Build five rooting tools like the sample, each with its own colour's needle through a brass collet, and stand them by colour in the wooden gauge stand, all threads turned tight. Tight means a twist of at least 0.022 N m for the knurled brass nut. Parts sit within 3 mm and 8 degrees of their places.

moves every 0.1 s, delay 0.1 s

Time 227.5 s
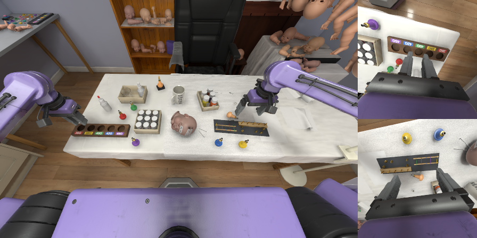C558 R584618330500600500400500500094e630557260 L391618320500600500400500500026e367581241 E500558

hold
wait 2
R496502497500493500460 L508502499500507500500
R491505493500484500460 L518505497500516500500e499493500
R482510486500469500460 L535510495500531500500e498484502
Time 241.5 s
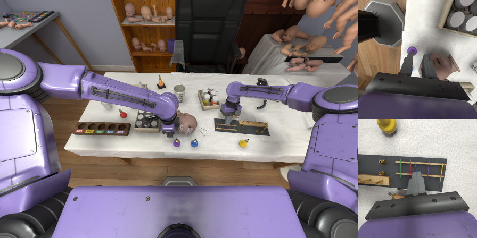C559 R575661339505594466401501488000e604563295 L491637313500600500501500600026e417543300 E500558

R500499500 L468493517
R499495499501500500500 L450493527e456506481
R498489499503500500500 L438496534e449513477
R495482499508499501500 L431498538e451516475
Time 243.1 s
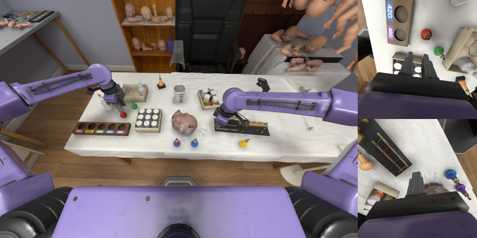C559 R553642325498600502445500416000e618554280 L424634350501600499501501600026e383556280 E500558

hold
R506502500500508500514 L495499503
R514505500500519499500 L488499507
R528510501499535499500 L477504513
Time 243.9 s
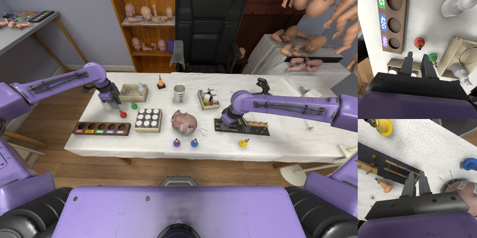C559 R567648325500600501407500464014e623556274 L414638356501600499501501600026e384559282 E500558

R516523499500521499500
R506514500
hold
R500501500500500500500
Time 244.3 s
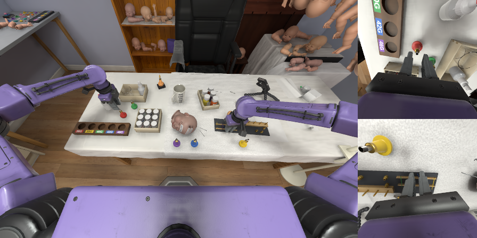C559 R572656325500600500401500489014e623558274 L413639357500600500501500600026e384559282 E500558

hold
hold
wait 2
R500506500500501500500
R500512499500502500500
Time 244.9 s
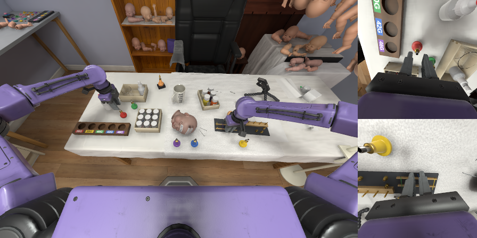C559 R572656325500600500401500489014e623558274 L413639357500600500501500600026e384559282 E500558

R500517499
R500517500
R500512500
R500506500
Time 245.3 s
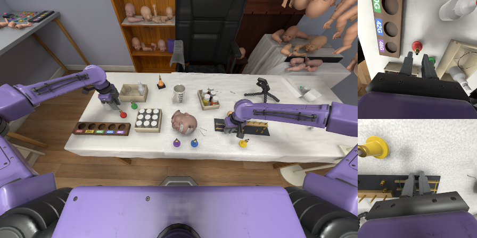C559 R572661325500600500400500491014e622559277 L413639357500600500501500600026e384559282 E500558

L500499500
R500500500500500500486
hold
hold
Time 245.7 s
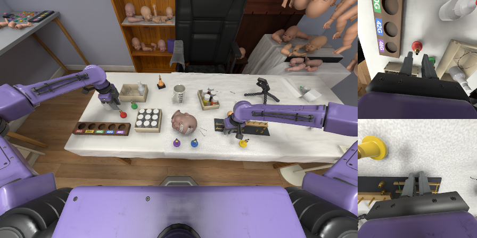C559 R572662325500600500400500491001e622560277 L413639357500600500501500600026e384559282 E500558

hold
hold
L500500500
R500499500 L500501500
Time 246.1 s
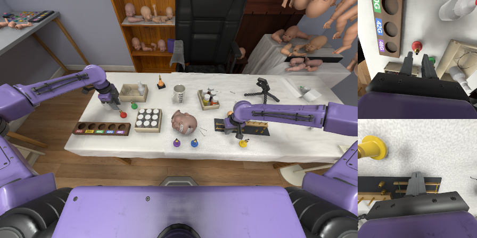C559 R572662325500600500400500491001e622560277 L413639357500600500501500600026e384559282 E500558

R500496500 L501508499
R500493501500502500500 L501516499
R501493506500511500500e500500500 L501523499
R503496511500520500500 L500524499
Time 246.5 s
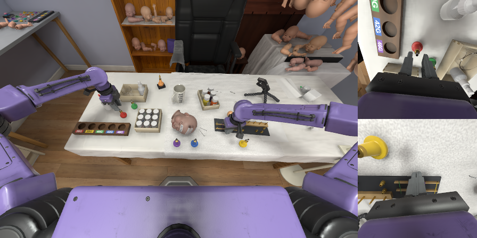C559 R572661325500600500400500493001e622559277 L413643357500600500501500600026e384560282 E500558

R503501510500519500500 L500518500
R502503505
hold
L500499499500500500474
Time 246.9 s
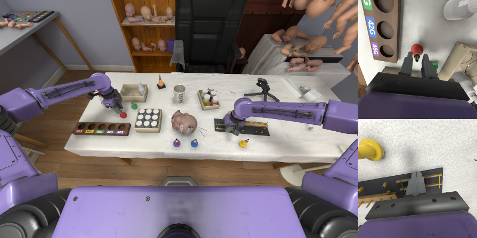C559 R573661328500600500401500512001e621559278 L413649356500600500501500600026e385562284 E500558

R500500500
hold
hold
R500500500500500500513 L500500500
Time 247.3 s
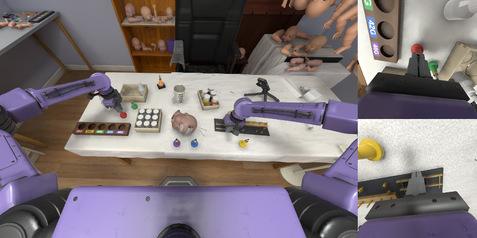C559 R573661328500600500401500511001e621559278 L413649356500600500501500600007e385562284 E500558

hold
hold
hold
R500499500 L500499500
R500495500499500500500 L502493499
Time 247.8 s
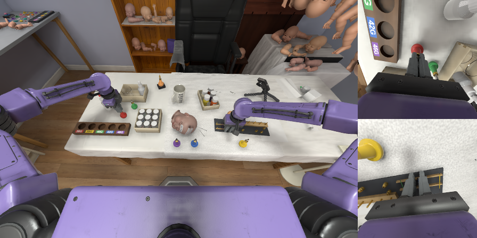C559 R573661328500600500401500512014e621559278 L413649356500600500501500600007e385562284 E500558

R500489502497500500500 L505486497e496498494
R501483506491500501500 L513474490
R502479510484500502500 L523465483
R502480516476500503500 L536460474
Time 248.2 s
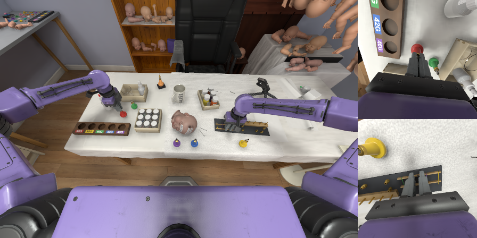C559 R574656330500600491401501512014e619557280 L417641354500600500501500600007e383560281 E500558

R502484520471500503500 L546461467
R501492520471500503500 L553468461
R500499517475500503500e462521536 L558477458e503484497
R499506511483500503500 L561488455499500499500
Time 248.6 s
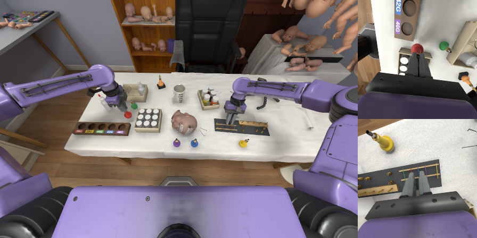C559 R575652337496590457401501511014e606560294 L435629341499600501501499600007e383552278 E500558

R499509506491500502500 L564495453
R500507502 L564500453
L563505453e525484520
L558516457e529490525
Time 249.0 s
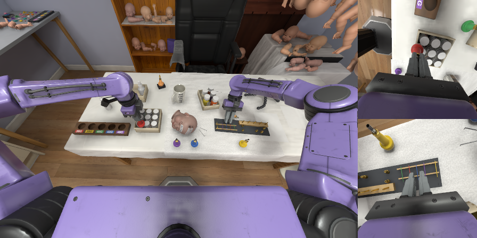C559 R574654338494587450401500511014e601564298 L457628324500600500501500600007e389546282 E500558

L552528461e532496529
L542540469e532505531
L532544476e529513529
L520539485e521515522
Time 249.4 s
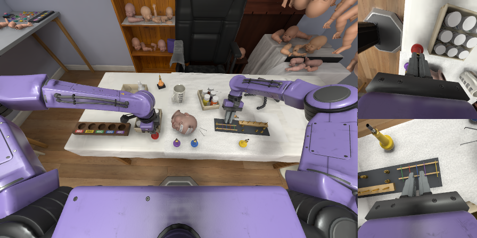C559 R574655338495587450401500511014e601564297 L472640313500600500501500600007e400547293 E500558

L511529492e513513514
L504518497e508510508
L501510498
L500505499
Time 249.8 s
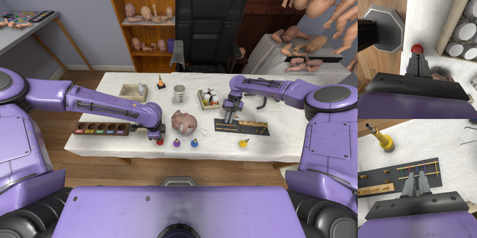C559 R574655338495587451401500511014e601564297 L475648311500600500501500600007e404550296 E500558

hold
hold
R500506501499501500500
R501512502
R501517501
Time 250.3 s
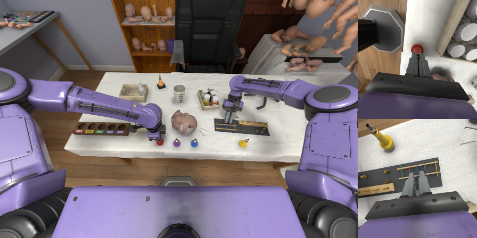C559 R574656339494586450401500512014e601566298 L475648311500600500501500600007e404551297 E500558

R500517501500501500500
R500512500
hold
hold
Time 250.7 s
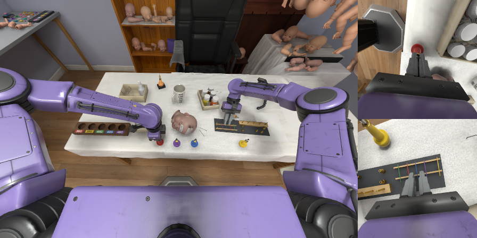C559 R574661339494586450401500513014e599568299 L475648310500600500501500600007e404551297 E500558

R500500500501500500486
hold
R500500500
hold
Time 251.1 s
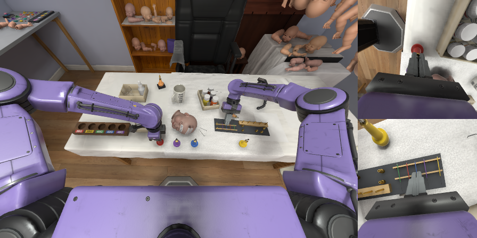C559 R575661339494587451401500513000e600568299 L475648311500600500501500600007e404551297 E500558

hold
hold
R500499500 L500500500500500500519
R500493500
R499485500503500499500 L500499500
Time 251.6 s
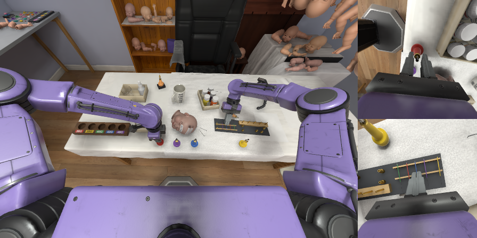C559 R575660339494587450401500513000e600567299 L475649310500600500501500600026e404551297 E500558

R496477499510499498500 L500493500
R491474496518498498500e527471476 L499486501
R486476493528492498500e534469467 L494479507
R480480491533483500500e535475463 L487475516
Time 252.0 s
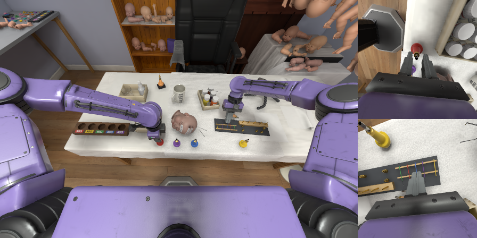C559 R573653338497593463401501511000e605561295 L475646311500600500501500600026e404549296 E500558

R471482486530468503500e528483468 L477475530
R464482480522455504500e520491476 L468479541
R460481474512445504500e511495486 L460486553
R458481470505439503500e503496495 L455491559
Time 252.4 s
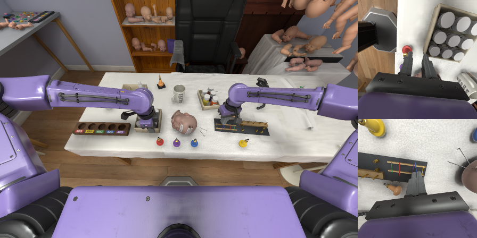C559 R561646332501600499408500462000e616553282 L465637325501600500501500600026e396549290 E500558

R458481468502437503500e500498499 L452495562
R458481469503439505500e502503499 L451496562
R460482472507445513500 L451496563
R462484474508452523500 L452497562
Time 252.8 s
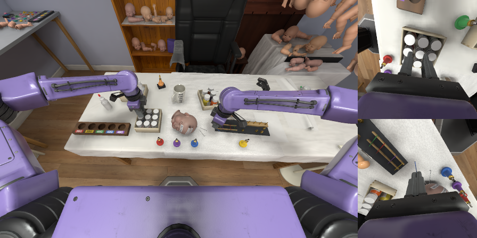C559 R546639321494600502459499409000e618554281 L448635347501600499501501600026e393553289 E500558

R464485477508463535500 L454498561e509515513
R465485479506474543500 L457501558
R466484481504485547500 L463506549
R468484483502493547500 L470511539
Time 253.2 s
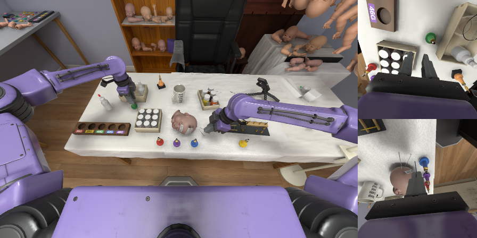C559 R532633313448586500497499400000e628566267 L432635367501600499501501600026e397558294 E500558

R473489486501498543500 L481513525
R479497489500501536500 L490513514
R487506494500502524500 L497509506
R494512497500502513500
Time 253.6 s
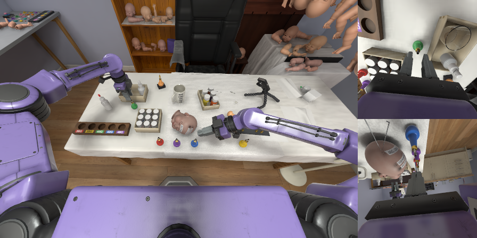C559 R524631308416555500500500400000e632574258 L427639374501600499501501600026e401562298 E500558

R498510499500501506500
R499505500500501502500
R500501500
hold
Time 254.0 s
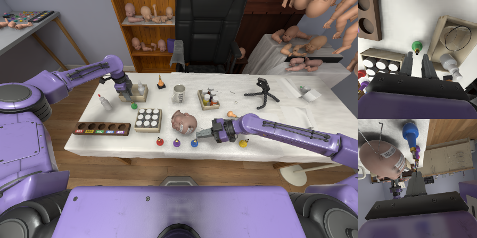C559 R523634308414550501499500400000e632576258 L427639374500600500501500600026e401562298 E500558

hold
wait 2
R499502500
R499504499
R499507499500499500500
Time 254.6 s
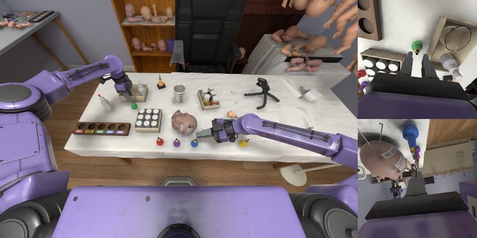C559 R523634308414550501498500400000e632576259 L427639374500600500501500600026e401562298 E500558

R499509500 L500501500
R500513500 L501507500
R500516500 L501516500
R500517500 L501523499
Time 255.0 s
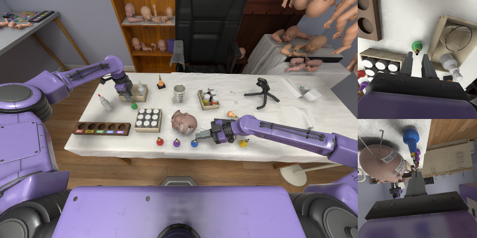C559 R523638308414550501499500400000e631577261 L427642374500600500501500600026e401563298 E500558

R500515500 L500524499
R500510500 L500517499
R500504499500500500514 L499508500
hold
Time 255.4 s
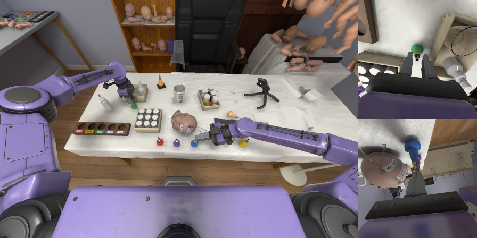C559 R523642308414550501499500400003e631578262 L427648374500600500501500600026e402565299 E500558

L500500500
R500500500
R501500501 L500500500500500500474
R507499501 L500500500
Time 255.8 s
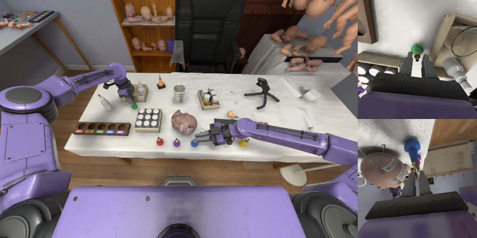C559 R523642308414550501499500400015e631578262 L427648374500600500501500600012e402566299 E500558

R515498501500500499500
R530498505500500495500
R543499511500500490500 L500499499
R557500520500500483500 L500494498
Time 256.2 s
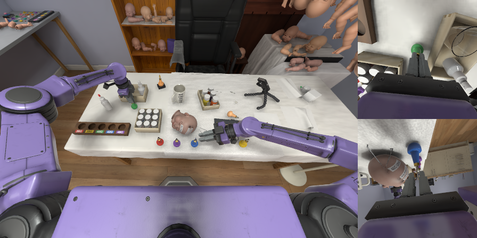C559 R532642309416555501499500400015e633577256 L427648374500600500501500600007e402566299 E500558

R567502527500500476500 L501487495e493494494
R573504533500500470500 L503476488e487488489
R576505538500500465500 L505467478e481481483
R576504540500500463500 L508460464e474474474
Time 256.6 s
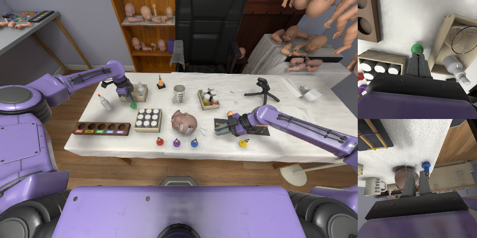C559 R557643320438579500499500400015e634574252 L428641370500600500501500600007e398562295 E500558

R576503541500500463500 L510460451e470473467
R575504540500501464500e492492525 L512466440e468479463
R572506538500501466500 L514475433499500500500e468486460
R561510532500500470500 L515487428e470494460
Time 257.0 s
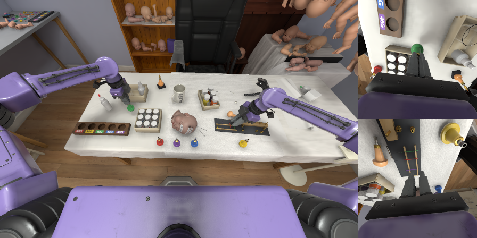C559 R583645334477597500499500400015e631571260 L432629351500600501501499600007e386554283 E500558

R548512525500500476500 L515497426e472501461
R531513516500500484500 L515509428e476508466
R517513509500500491500 L514519434
R507509504 L512527445
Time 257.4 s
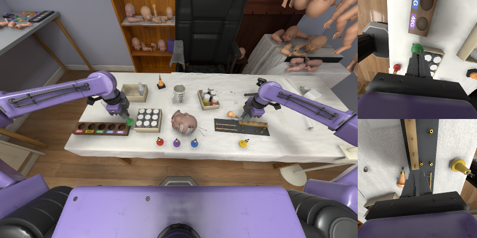C559 R597649340499600499499499400015e629570267 L437631326500600501501499600007e377556270 E500558

L509530457
L506527470
L504521481
L502512490
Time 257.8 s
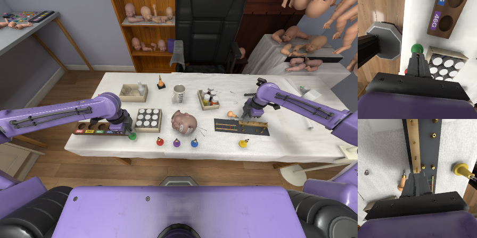C559 R597650341500600499499499400015e629570267 L439640314500600500501500600007e374560267 E500558

hold
hold
hold
R500505500 L510500500
R499510500 L520501501
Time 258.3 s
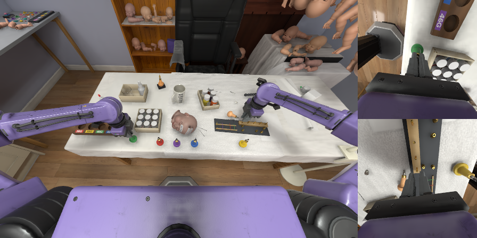C559 R597650341500600499499499400015e629570267 L439642313500600500501500600007e375560267 E500558

R499514500 L533506501e520489532
R500515500 L539511501e526491538
R500511499 L533516499e523497533
L521516499
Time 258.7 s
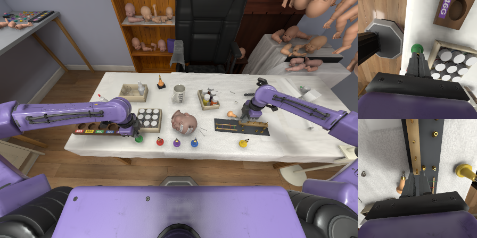C559 R597654341500600499499499400015e628571268 L449643313500600500501500600007e381556276 E500558

L509513499
R499499500501500499486 L502509500
R500499500 L500504500
hold
